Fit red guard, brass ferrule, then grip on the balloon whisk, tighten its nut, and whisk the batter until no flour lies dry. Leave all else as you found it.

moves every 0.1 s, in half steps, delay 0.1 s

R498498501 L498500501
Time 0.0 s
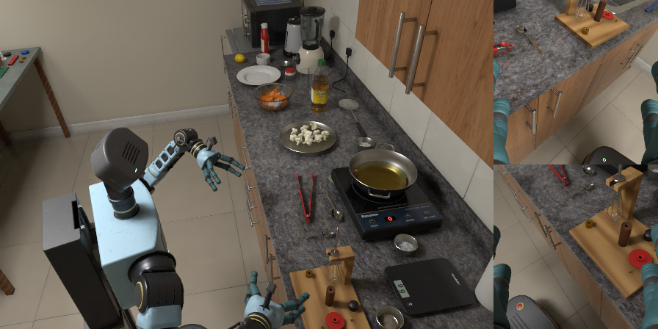C538 R507703385533544583590511458112t519434631i519566631m481566631r481434631e441738328 L472716509569537438441478422112t519566631i519434631m481434631r481566631e380750537

R498496501 L498496501
R497488499e500488500 L498488501e500488500
R497474499e498476501 L497474499e500476500
R497460499e498460501 L497460499e499460498
R498448501e500450500 L497448499e500450500
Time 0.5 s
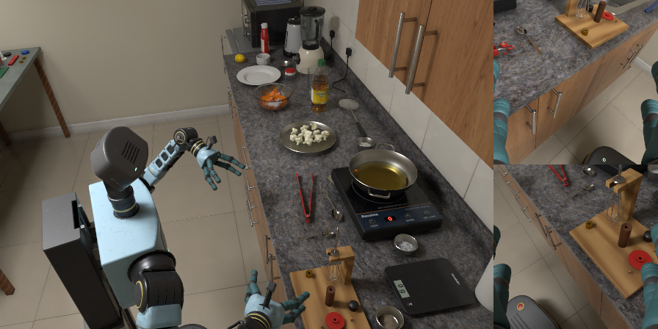C538 R507702385533544583590511458112t519434631i519566631m481566631r481434631e442736328 L472715509569537438441478422112t519566631i519434631m481434631r481566631e380748538

R498436501e506440498 L498436501e504442505
R498430501e508438497 L498432501e505438507
R498434501e504440499 L498436501e503440503
R498436501e502440499 L497438499e501440502
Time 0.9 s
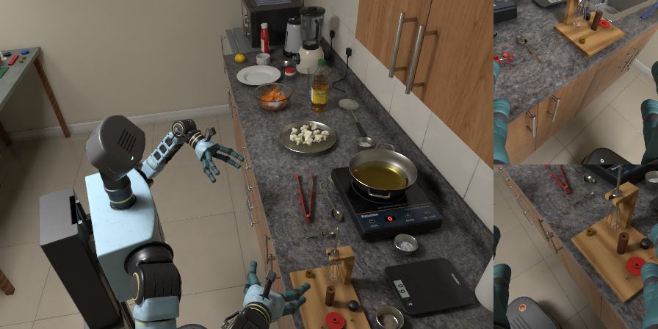C538 R507692385533544583590511458112t519434631i519566631m481566631r481434631e442727328 L472705509569537438441478422112t519566631i519434631m481434631r481566631e381739538

R496440499e500442500 L497440499e500442500
R496440499e500442500 L496440499e500442500
R496442499e500444500 L496442501e500444500
R498446501e498446501 L498444501e499446498
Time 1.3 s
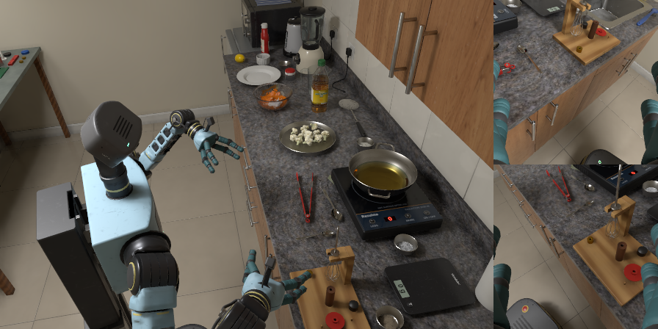C538 R507682385533544583590511458112t519434631i519566631m481566631r481434631e443718328 L472695509569537438441478422112t519566631i519434631m481434631r481566631e381729538

R498446501e498446501 L498446501e499446498
R498446501e498446501 L497446499e499446498
R497442499e500444500 L497444499e500444500
R497442499e500444500 L497442499e500444500
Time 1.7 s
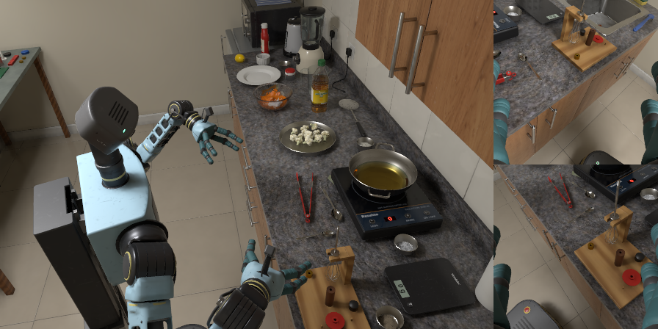C538 R507673385533544583590511458112t519434631i519566631m481566631r481434631e443708328 L472686509569537438441478422112t519566631i519434631m481434631r481566631e381720538

R497442499e500444500 L498442501e500444500
R498446501e498446501 L498444501e497444499
R498446501e498446501 L498446501e497444499
R496450501e494448502 L498450501e496446495
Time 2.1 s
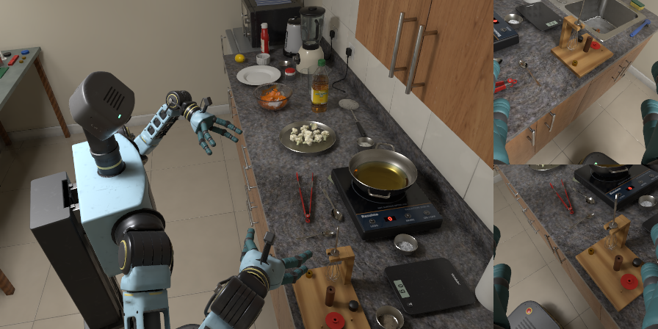C538 R507664385533544583590511458112t519434631i519566631m481566631r481434631e443699328 L472677509569537438441478422112t519566631i519434631m481434631r481566631e381711538

R496458499e491454503 L496458499e493452492
R496470499e492466503 L496472499e494466494
Le496482495
hold
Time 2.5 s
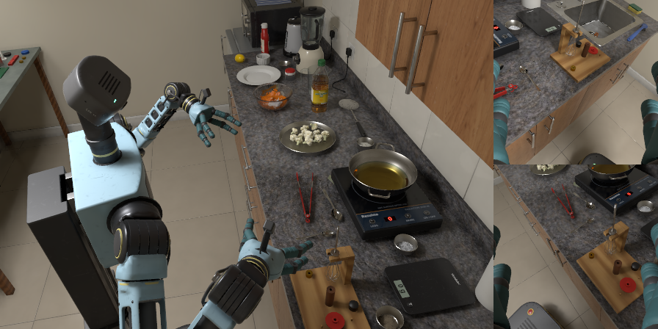C538 R507657385533544583590511458112t519434631i519566631m481566631r481434631e441691328 L472670509569537438441478422112t519566631i519434631m481434631r481566631e380703537

L498496501
hold
R498498501
hold
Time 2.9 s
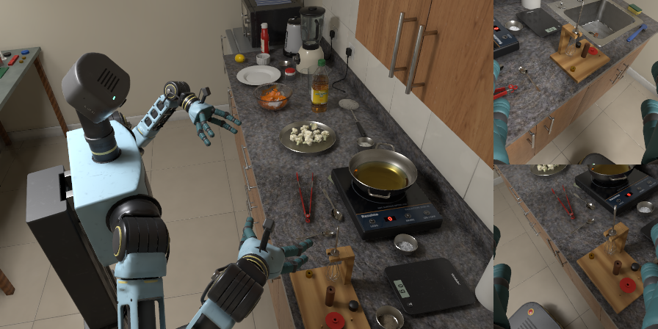C538 R507656385533544583590511458112t519434631i519566631m481566631r481434631e441691328 L472669509569537438441478422112t519566631i519434631m481434631r481566631e380702537

hold
B502498492
B506494476
B511488457
B515485445
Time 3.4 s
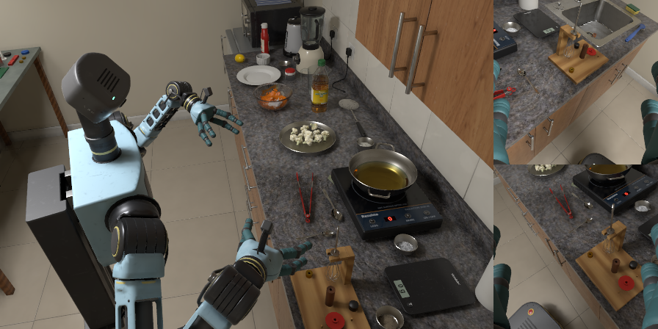C538 R505655380537544582588511454112t519434631i519566631m481566631r481434631e437691324 L476669506566537434438478425112t519566631i519434631m481434631r481566631e390702537

B516483440
B514484444
B511487455
B507493473
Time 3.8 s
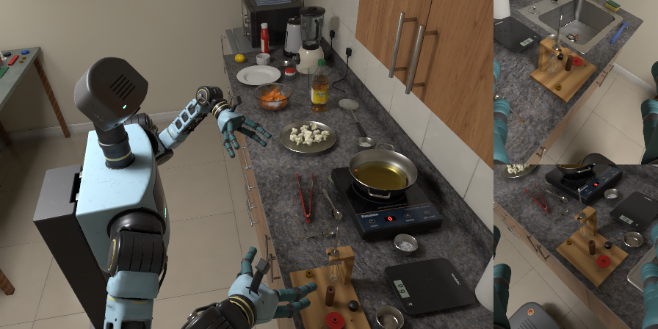C538 R506656360549544576580512442112t519434631i519566631m481566631r481434631e430691317 L496669488555537425427478435112t519566631i519434631m481434631r481566631e410702534

hold
hold
hold
hold
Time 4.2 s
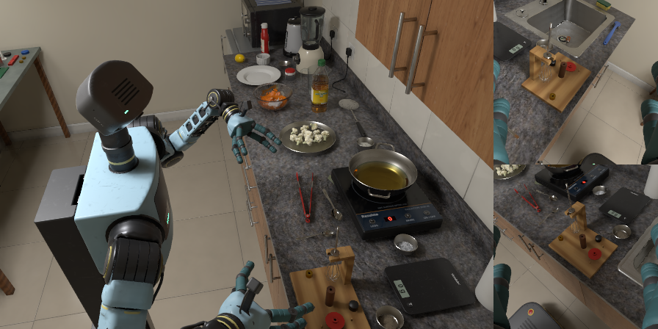C538 R504656354552544573578511438112t519434631i519566631m481566631r481434631e427691315 L500669483552537423424478439112t519566631i519434631m481434631r481566631e417702532

hold
hold
hold
hold
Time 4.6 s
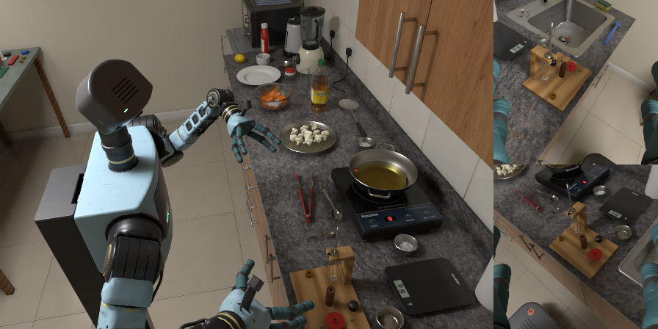C538 R504656354552544573578512438112t519434631i519566631m481566631r481434631e427691315 L500669483552537423424478439112t519566631i519434631m481434631r481566631e417702532

hold
R497498503
R499496509508500504500
R497490522519498510500
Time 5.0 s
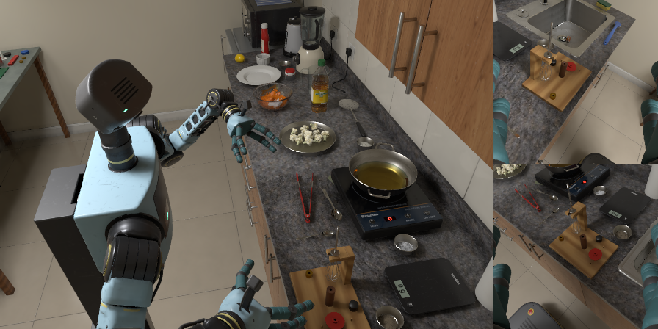C538 R504656354552544573578511438112t519434631i519566631m481566631r481434631e427691315 L500669483552537423424478439112t519566631i519434631m481434631r481566631e417702532

R496480542535496521500
R494466560553494536500e504492492
R491454575572490553500e503488490
R490442584589488570500e505486490
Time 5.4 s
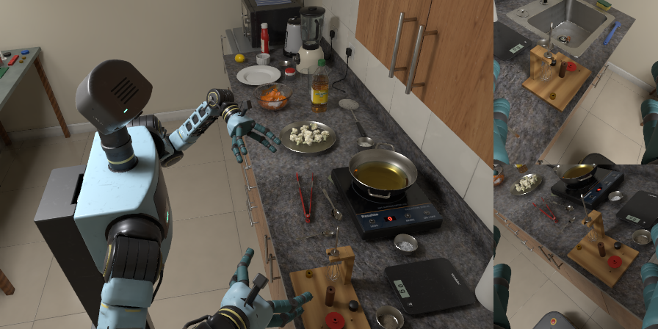C538 R503653360547537580576529442112t519434631i519566631m481566631r481434631e427690314 L500669483552537423424478439112t519566631i519434631m481434631r481566631e417702532

R490430584603484593500e507488491
R492418579613478617500e509488490
R502412565623470643500
R521412548627462667500
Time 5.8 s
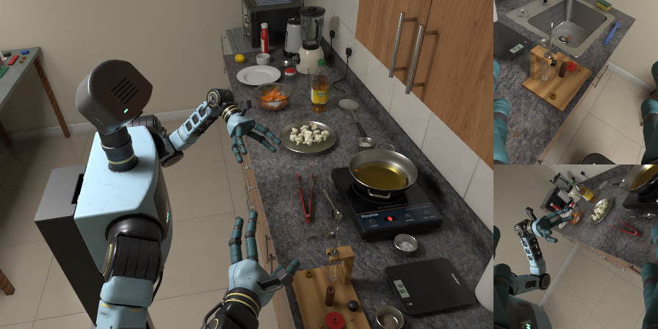C538 R502642374529507596551583478112t519434631i519566631m481566631r481434631e429688312 L500669483552537423424478439112t519566631i519434631m481434631r481566631e417702532

R545424526631454689500
R575448507630444706500
R604486495632438718500
R626532491633432727500e510486492
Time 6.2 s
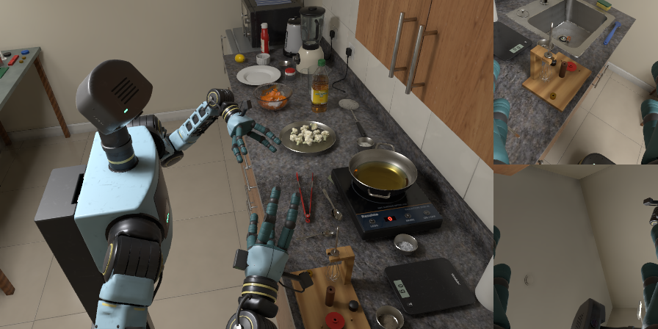C538 R507628380522462590453577544112t519434631i519566631m481566631r481434631e431684310 L500669483552537423424478439112t519566631i519434631m481434631r481566631e417702532

R638584494635432730500e510488492
R634638501636436730500e508488493
R615684512633446727500e507484491
R583716526627456720500e506484492
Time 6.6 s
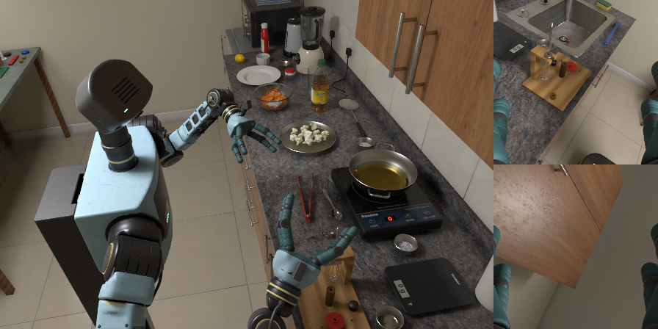C538 R530637379554451568420444523112t519434631i519566631m481566631r481434631e433682309 L500669483552537423424478439112t519566631i519434631m481434631r481566631e417702532

R545734537618468708500
R506732542607482695500
R474720545592492677500
R450694543575498658500
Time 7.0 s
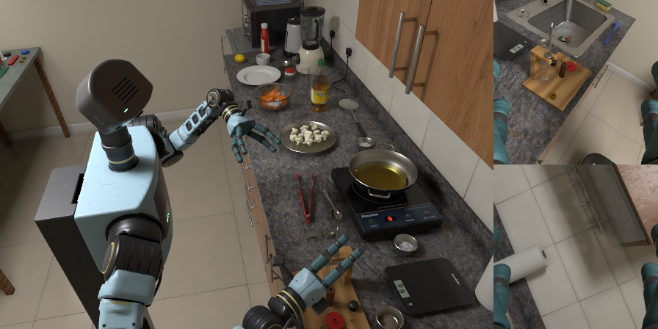C538 R541674384578491562525414456112t519434631i519566631m481566631r481434631e434680308 L500669483552537423424478439112t519566631i519434631m481434631r481566631e417702532

R437660539558502634500
R437624531542504608500
R445588524530506579500
R461554516518504551500
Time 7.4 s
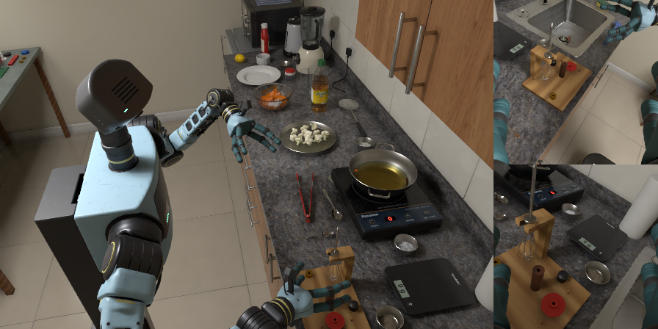C538 R531705391567532567573484434112t519434631i519566631m481566631r481434631e435677307 L500669483552537423424478439112t519566631i519434631m481434631r481566631e417702532

hold
R491508503
hold
hold
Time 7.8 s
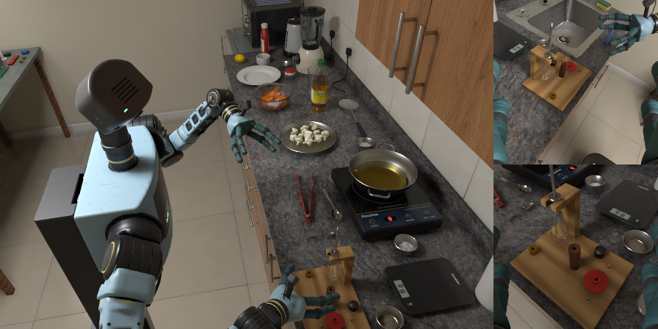C538 R528710392562539568573500432112t519434631i519566631m481566631r481434631e435678307 L500669483552537423424478439112t519566631i519434631m481434631r481566631e417702532

hold
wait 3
R496498499
hold
hold
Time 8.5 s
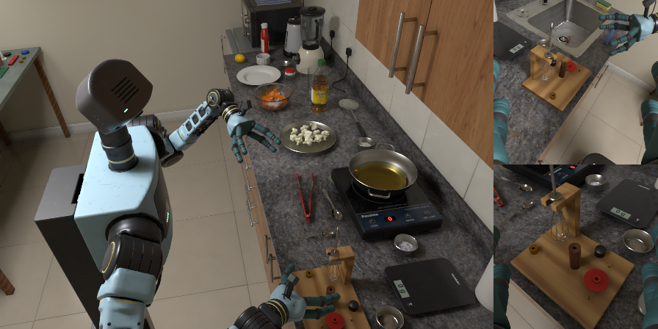C538 R528710392562539568574500432112t519434631i519566631m481566631r481434631e435678307 L500669483552537423424478439112t519566631i519434631m481434631r481566631e417702532

hold
R500502500t500501500i500499500m500499500r500501500
R509518501t500512500i500488500m500488500r500512500
R522536503
R534558505t500511500i500489500m500489500r500511500
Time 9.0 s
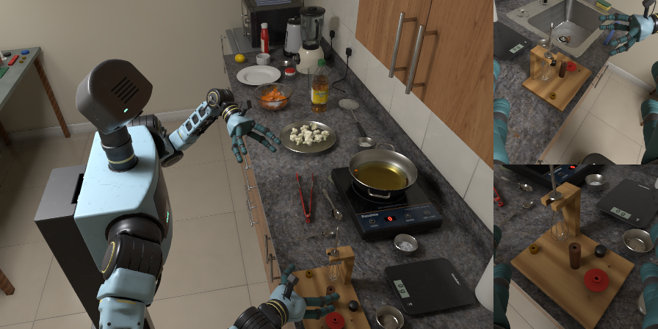C538 R528711392562539568574500432109t519438632i519563632m481563632r481437632e435678307 L500669483552537423424478439112t519566631i519434631m481434631r481566631e417702532

R542572506t500511499i500490499m500490499r500510499
R547580507t500503501i500496501m500496501r500504501
R549584508t500515500i500477500m500477500r500523500
R551584507t500501500i500498500m500498500r500502500
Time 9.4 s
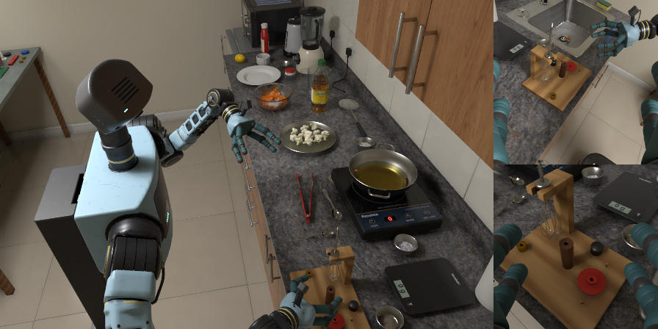C538 R534722393562539568574500432082t519451631i519550631m481550631r481450631e443682309 L500669483552537423424478438112t519566631i519434631m481434631r481566631e417702532

R551582505t500514499i500480499m500480499r500520499
R544574504t500497499i500506499m500505499r500495499
R535560503i500506499
R520538502t500493500
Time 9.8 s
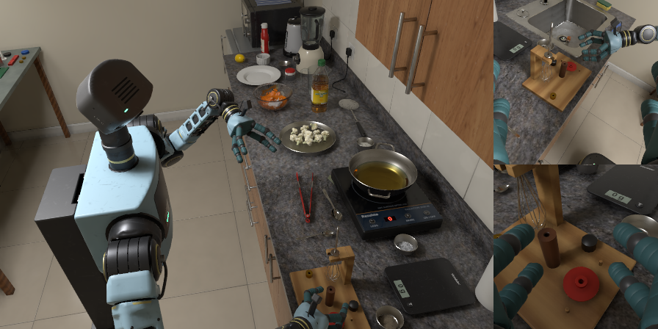C538 R543735395562539568574500432059t519461631i519536632m481536632r481464632e450688314 L500669483552537423424478438112t519566631i519434631m481434631r481566631e417702532

R509520501
hold
hold
Rm500501500r500499500
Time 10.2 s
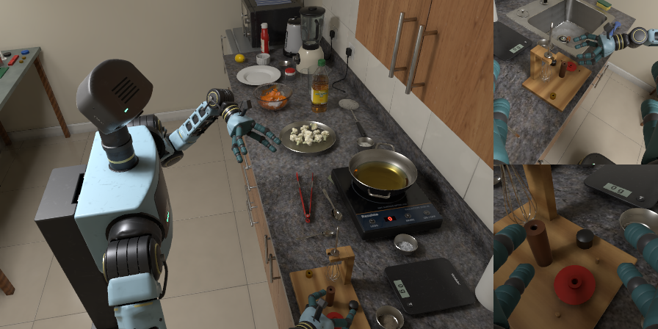C538 R546740395562539568574500432075t519454631i519545631m481545631r481455631e451694319 L500669483552537423424478439112t519566631i519434631m481434631r481566631e417702532

hold
R501508502t500504500i500495500m500496500r500505500
R502524506r500504500
R507544513t500504500m500496500r500504500
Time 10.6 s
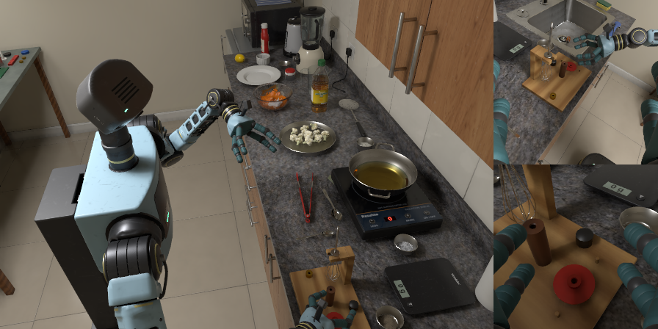C538 R546741395562539568574500432071t519456631i519544631m481544631r481457631e451694319 L500669483552537423424478439112t519566631i519434631m481434631r481566631e417702532

R512562515i500496500m500496500r500503500
R512566517t500506500i500491500m500491500r500509500
R509560514t500502500i500497500m500497500r500503500
R506548511i500502500m500501500r500499500
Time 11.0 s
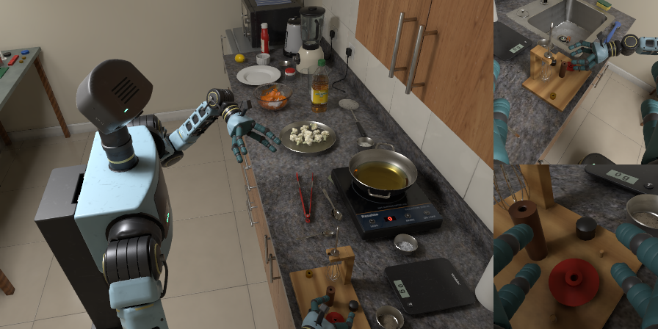C538 R548751398562539568574500432059t519461631i519537631m481537631r481463631e450702326 L500669483552537423424478439112t519566631i519434631m481434631r481566631e417702532

R501536504t500498500i500504500
R499524503
R497514499
hold
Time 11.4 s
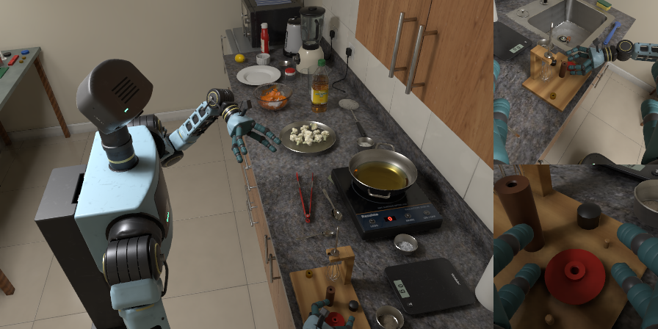C538 R549757399562539568574500432063t519460631i519540631m481539631r481461631e449707333 L500669483552537423424478439112t519566631i519434631m481434631r481566631e417702532

hold
Rt500505500i500495500m500495500r500505500
hold
Rt500505500i500495500
Rt500505500i500495500m500495500r500505500
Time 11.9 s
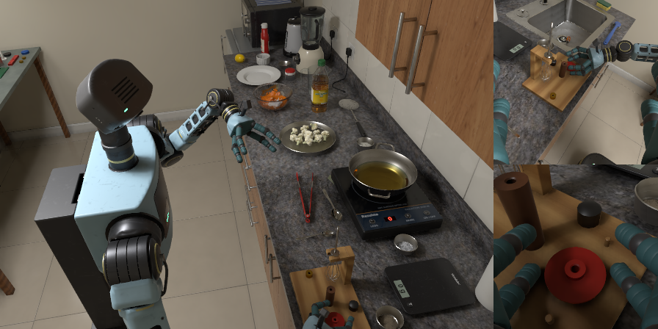C538 R549757399562539568574500432057t519463631i519537631m481537631r481462631e449707333 L500669483552537423424478439112t519566631i519434631m481434631r481566631e417702532

Ri500496500m500495500
Rr500505500
hold
Rr500505500
Rt500503499i500496499m500496499r500504499
Rt500506498i500491498m500490498r500509498
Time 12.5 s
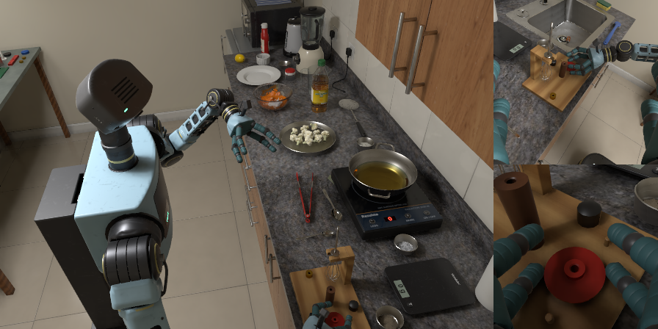C538 R549757399562539568574500432048t519468631i519532631m481534632r481464632e449707333 L500669483552537423424478439112t519566631i519434631m481434631r481566631e417702532

Rt500499500i500501500m500498500r500504500
Rt500498501i500503501m500499500r500504500
Rt500497501i500504501r500505500
hold
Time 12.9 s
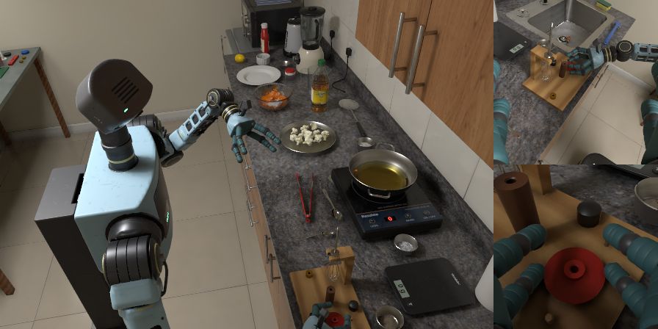C538 R549757399562539568574500432044t519469631i519530631m481532631r481465631e449707333 L500669483552537423424478439112t519566631i519434631m481434631r481566631e417702532

R500498500m500498500r500506500
R500486500
R500472500r500507499
R499450498
R496432501m500496499r500506499
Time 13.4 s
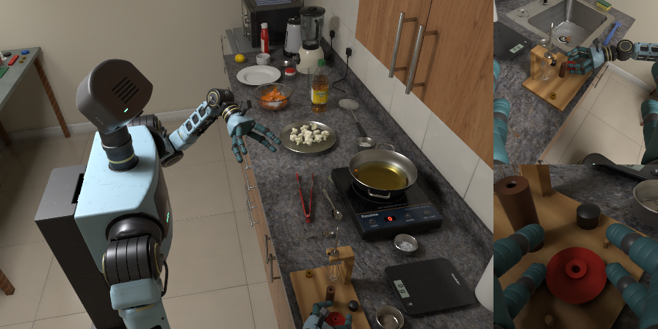C538 R549755399562539568573500432046t519469631i519531631m481534631r481467632e449706332 L500669483552537423424478439112t519566631i519434631m481434631r481566631e417702532

R496404508m500495499r500506499
R491384518m500494499
R487372534r500506499
R483368548m500494499
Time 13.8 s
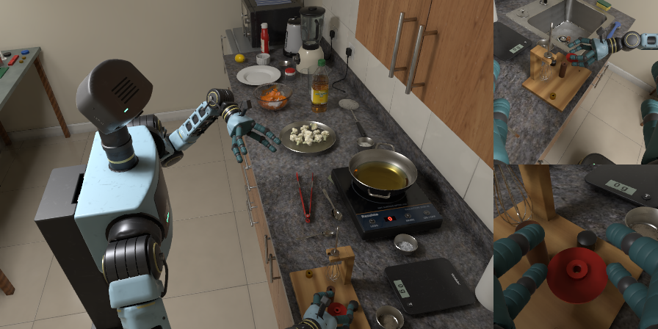C538 R549742400563540567573499432046t519469631i519531631m481534631r481468631e454697322 L500669483552537423424478439112t519566631i519434631m481434631r481566631e417702532

R482368557m500493499
R482368557
R482370557m500492499r500507499
R482372557
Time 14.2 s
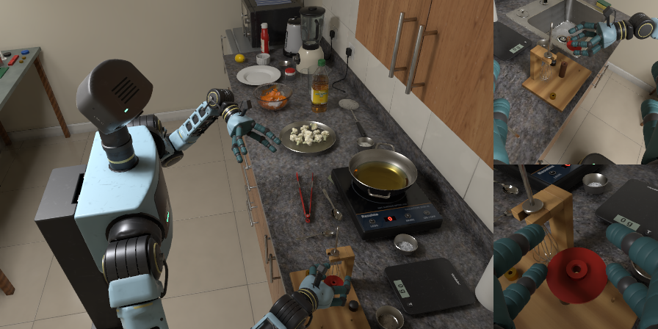C538 R546721408562540568574500433046t519469631i519531631m481534631r481468631e453697322 L500669483552537423424478439112t519566631i519434631m481434631r481566631e417702532

R482374557
R483378555m500491499
R485396548
R487420536
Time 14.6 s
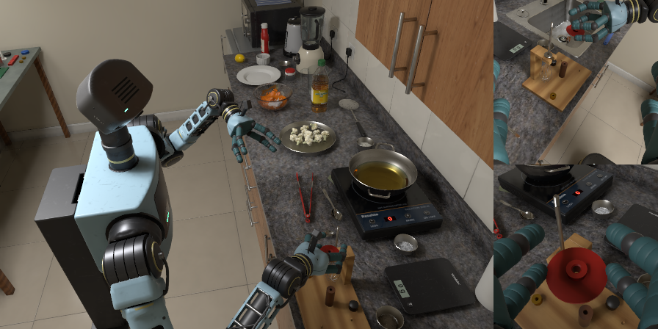C538 R543700418562539567574500432046t519469631i519531631m481533631r481468631e458701328 L500669483552537423424478439112t519566631i519434631m481434631r481566631e417702532

R491452522m500491499r500508499
hold
Rm500490499
hold
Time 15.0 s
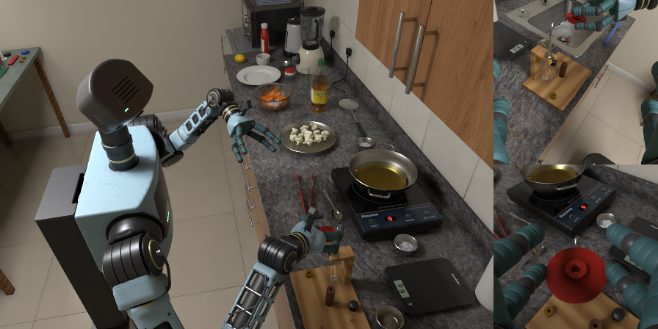C538 R542690423562539567573500432046t519469631i519531631m481533631r481467631e463701332 L500669483552537423424478439112t519566631i519434631m481434631r481566631e417702532

R497498499
Rm500490499r500509499
R506500506
R520502521r500510498
R536504536
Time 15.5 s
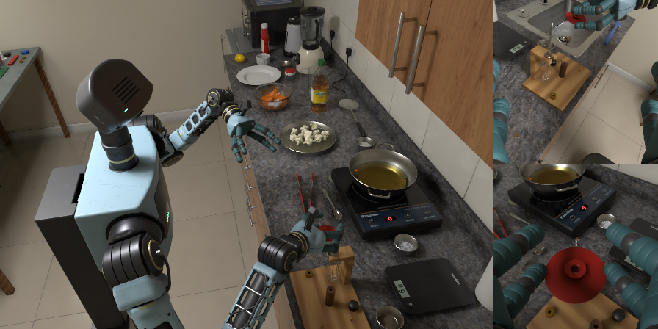C538 R542690423562539568574500432046t519469631i519531631m481532631r481467631e463701333 L500669483552537423424478439112t519566631i519434631m481434631r481566631e417702532

R544506546
R544508546r500511498
R535510539m500489498
R524514525
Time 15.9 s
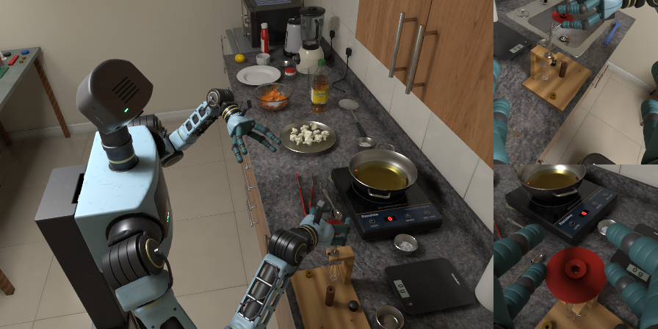C538 R549691429562539568574500432046t519469631i519531631m481532631r481467631e469703340 L500669483552537423424478439112t519566631i519434631m481434631r481566631e417702532

R511518513e508502510
R503520503
R499520498r500512498
R497524499
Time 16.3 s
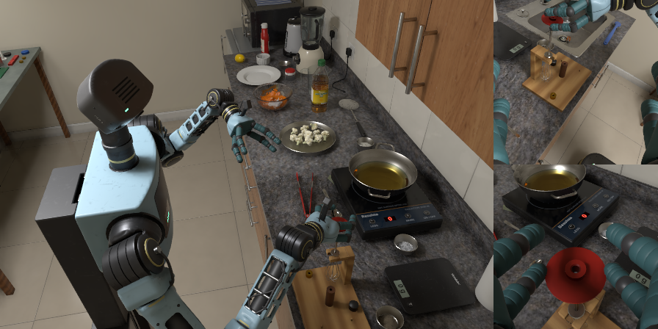C538 R552694433562539568574500432046t519469631i519531631m481532631r481467631e471703343 L500669483552537423424478439112t519566631i519434631m481434631r481566631e417702532

R497528499
R497542499
R497564499
R497582499m500488498r500513498
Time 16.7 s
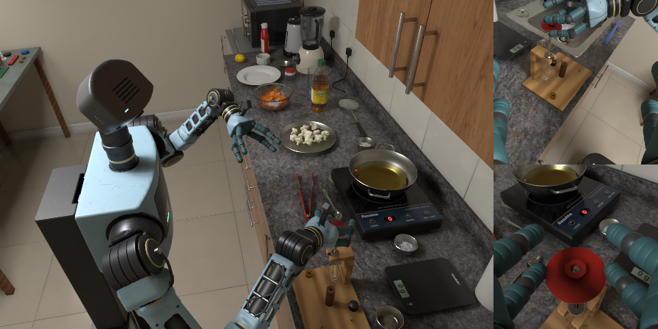C538 R552698433562539568574500432046t519469631i519531631m481532631r481467631e469704343 L500669483552537423424478439112t519566631i519434631m481434631r481566631e417702532

R497594499
R497588497
R497570497
R497550497
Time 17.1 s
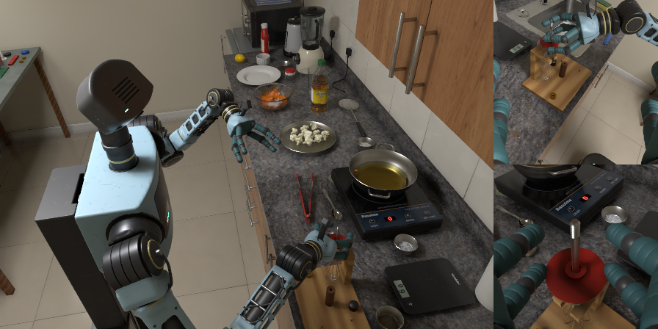C538 R552712433562539568574500432046t519469631i519531631m481532631r481467631e465707343 L500669483552537423424478439112t519566631i519434631m481434631r481566631e417702532

R497536499m500488497r500514497
R497526499
hold
hold
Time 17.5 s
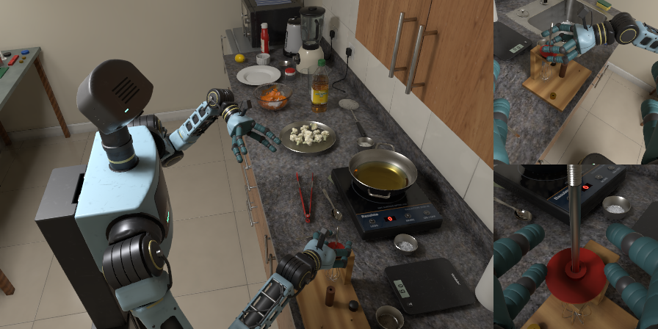C538 R552720433562539568574500432046t519469631i519531631m481532631r481468631e463708343 L500669483552537423424478439112t519566631i519434631m481434631r481566631e417702532

Rm500487498
hold
Rr500514498
Rt500494500i500507500m500493499r500508499
Rt500490500i500510500m500498500r500503500
Rm500499500r500502500
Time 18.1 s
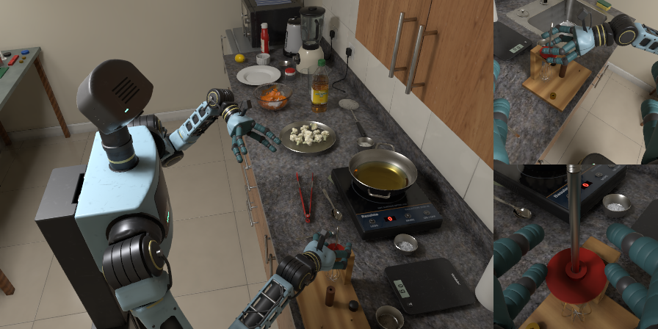C538 R552721433562539568574500432048t519467631i519532631m481533631r481468631e462708343 L500669483552537423424478439112t519566631i519434631m481434631r481566631e417702532

Rm500501500r500500499
Rm500501500r500499500
Rm500502500r500498500
Rm500503500r500497500
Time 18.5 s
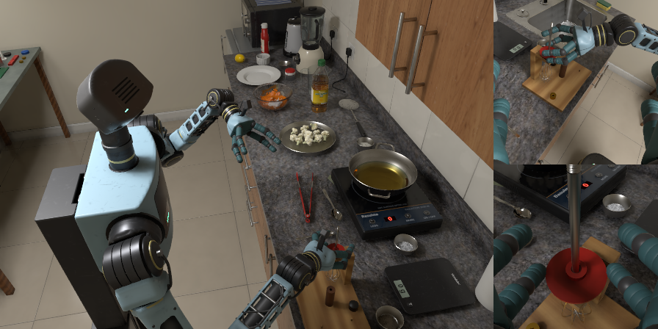C538 R552721433562539568574500432065t519459631i519540631m481535631r481466631e462708343 L500669483552537423424478439112t519566631i519434631m481434631r481566631e417702532

Rm500505500r500495500
Rm500505500r500494500
Rm500504500
hold
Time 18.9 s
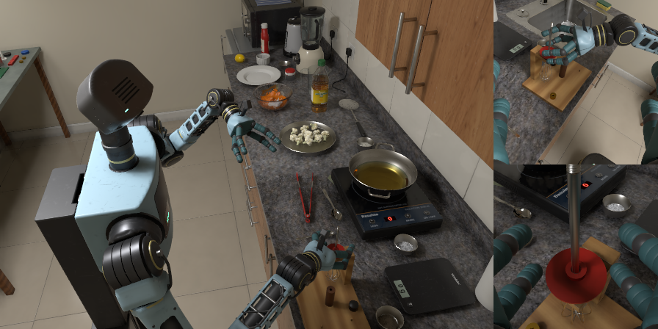C538 R552721433562539568574500432065t519459631i519541631m481539631r481462631e462708343 L500669483552537423424478439112t519566631i519434631m481434631r481566631e417702532

hold
R484496484
R466494465e476490462
R443492442e454482436
R428494430501502502500e439474424
